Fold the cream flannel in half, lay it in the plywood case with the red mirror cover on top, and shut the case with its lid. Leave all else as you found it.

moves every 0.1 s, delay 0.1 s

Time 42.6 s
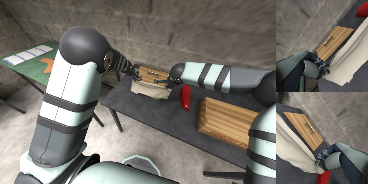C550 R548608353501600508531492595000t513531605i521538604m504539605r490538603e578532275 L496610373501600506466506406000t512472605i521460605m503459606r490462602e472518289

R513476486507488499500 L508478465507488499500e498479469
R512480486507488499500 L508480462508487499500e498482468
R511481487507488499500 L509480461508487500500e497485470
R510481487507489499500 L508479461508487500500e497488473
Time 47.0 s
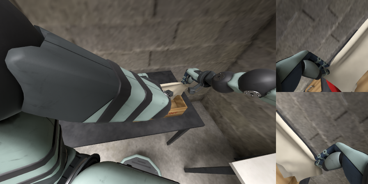C550 R560586341495594534486466593000t513530605i521538604m504539605r490538603e607533247 L505585333495594534514534407000t512472605i521460605m503459606r490462602e471505261

hold
hold
hold
hold
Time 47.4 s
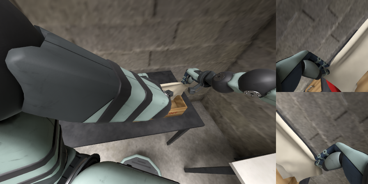C550 R560586341495594534487466593000t513530605i521538604m504539605r490538603e607533247 L505585333495594534513534407000t512472605i521460605m503459606r490462602e471505261

hold
hold
hold
hold
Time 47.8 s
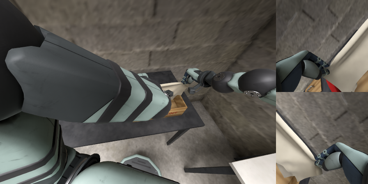C550 R560586341495594534487466593000t513530605i521538604m504539605r490538603e607533247 L505585333495594534513534407000t512472605i521460605m503459606r490462602e471505261

hold
hold
hold
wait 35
R499514496498500499500 L499514495498500500500e502504516
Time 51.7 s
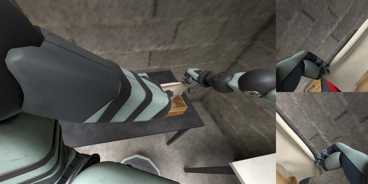C550 R560586341495594534487466593000t513530605i521538604m504539605r490538603e607533247 L505585333495594534513534407000t512472605i521460605m503459606r490462602e471505261

R498529492496500499500 L498529491496500499500e503509532
R498538491495500499500 L498538490495500499500e505515542
R498541490495499499500 L498541489495500499500e510519539
R497541489495499499500 L497542489495500499500e515519527
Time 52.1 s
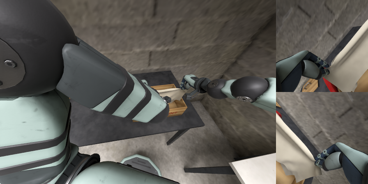C550 R560599338496596528486472595000t513530605i521538604m504539605r490538603e608538250 L505599329496596528514528405000t512472605i521460605m503459606r490462602e473511276

R497541489495500499500 L497541489495500499500e518519520
R497540496494500499500 L496540495494499499500
R496539505493499499500 L495539504493499499500
R495535516494499499500 L495535515494500499500
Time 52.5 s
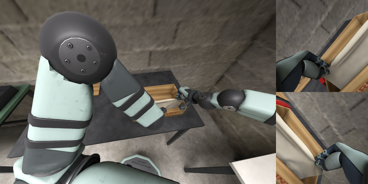C549 R558617335497598520485480597000t513530605i521538604m504539605r490538603e607543259 L504617327497598520515520403000t512472605i521460605m503459606r490462602e480520287

R494531522494500499500 L495531522494501498500
R494527524494500499500 L495528524494500498500
R495525525495500499500 L494526524494500499500
R495524524495500499500 L495524524495501499500
